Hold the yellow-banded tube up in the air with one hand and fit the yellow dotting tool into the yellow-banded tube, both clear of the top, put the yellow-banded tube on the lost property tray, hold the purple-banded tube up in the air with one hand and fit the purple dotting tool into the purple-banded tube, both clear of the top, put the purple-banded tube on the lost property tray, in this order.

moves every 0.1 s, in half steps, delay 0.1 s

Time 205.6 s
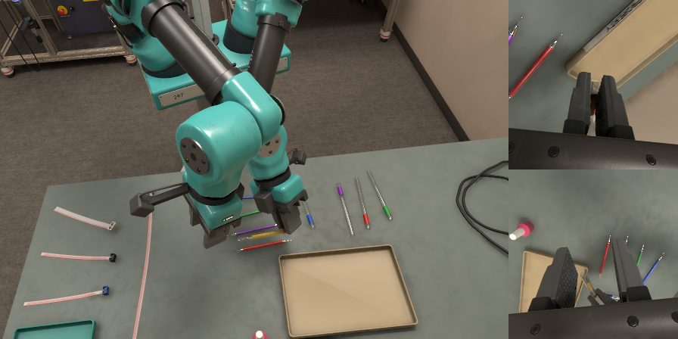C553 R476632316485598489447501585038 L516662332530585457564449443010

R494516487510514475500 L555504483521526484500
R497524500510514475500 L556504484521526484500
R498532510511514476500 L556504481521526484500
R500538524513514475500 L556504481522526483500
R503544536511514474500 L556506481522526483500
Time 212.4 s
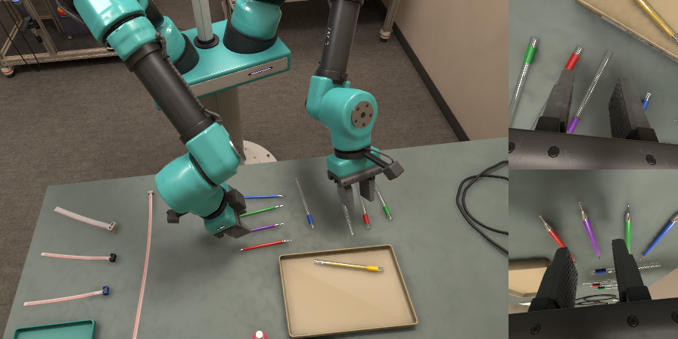C553 R488670340542590509478501598038 L548665352514588454406499467038

R504508499 L490518531501536499500
R503508500500500500500 L493528528501526499500
R503506500 L495534524503514500500
R500504500 L495528515
R500502500 L498520507500502500500
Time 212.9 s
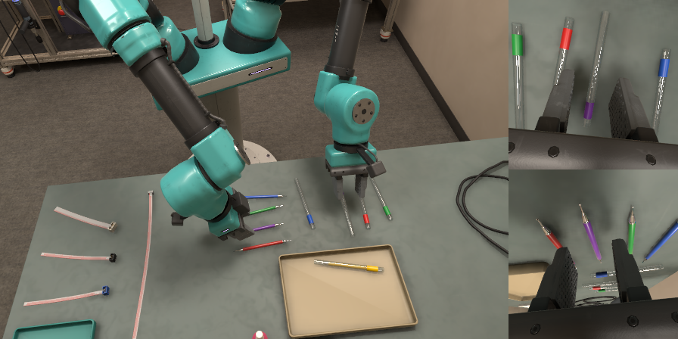C553 R489672340542590510478500598038 L546671359504589454400500491038

hold
hold
hold
L500500500
L500502500500500500489
L501504499500498500500
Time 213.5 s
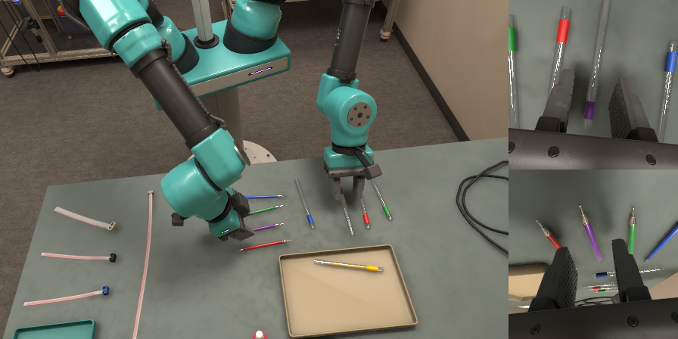C553 R489672340542590510478500598038 L545673359504589454400500491038

L500508497
L499510496499498501500
L499510496
L499510496500498500500
L500512497
